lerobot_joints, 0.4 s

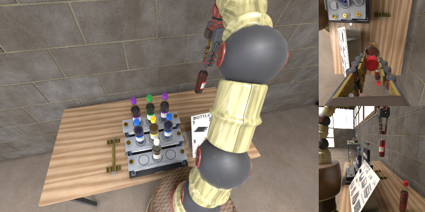R joints 41 12 13 71 0 84 -117, 486 -389 1287, 1 0 -100, 97 -24 1, 27. Torso joints 229. Base. Camera 44 148 1716, 55 -31 -77, -50 -87 0
{"j1.pos": 40.6, "j2.pos": 11.5, "j3.pos": 13.1, "j4.pos": 70.8, "j5.pos": 0.1, "j6.pos": 83.9, "j7.pos": -116.7, "grip.pos": 20, "t1.pos": 229.3, "forward.pos": 0.0, "left.pos": 0.0, "turn_left.pos": 0.0}

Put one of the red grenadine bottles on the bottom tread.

{"j1.pos": 33.8, "j2.pos": -0.3, "j3.pos": 13.4, "j4.pos": 80.0, "j5.pos": 0.1, "j6.pos": 86.4, "j7.pos": -98.9, "grip.pos": 12, "t1.pos": 229.4, "forward.pos": 0.0, "left.pos": -0.3, "turn_left.pos": 0.0}
